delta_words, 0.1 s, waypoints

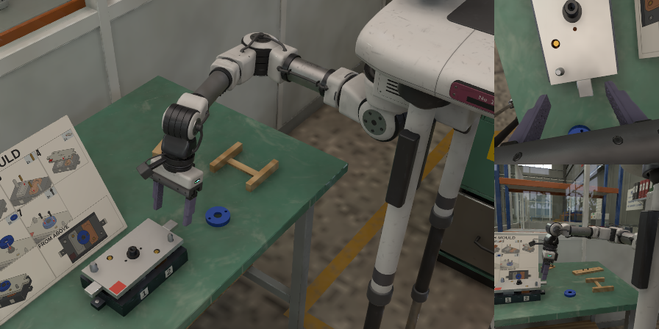R -164 1024 1052, -14 98 -17, -81 -2 58, 74. Base. Camera 1935, 0 64 76, 100 0 0

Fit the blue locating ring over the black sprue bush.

R right 58 down 14 away 60 tipnear 7 ccw 5 tipleft 4 open 1 B500500500
